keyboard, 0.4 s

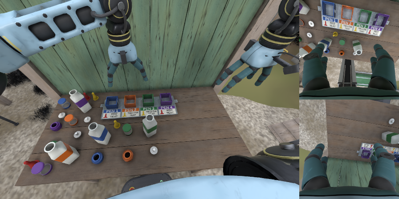R 312 275 290, 0 100 0, -97 0 -24, 112, tips 19 -66 131, 19 66 131, -19 66 131, -19 -66 131. L -83 286 327, 0 100 0, 97 0 24, 112, tips 19 66 131, 19 -66 131, -19 -66 131, -19 66 131. Base. Camera 614, 0 79 61, 100 0 0

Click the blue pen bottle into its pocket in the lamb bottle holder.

L> a50 f35 s37 e7 x33 thumb 0 -16 0 index 0 15 0 middle 0 15 0 ring 0 -16 0
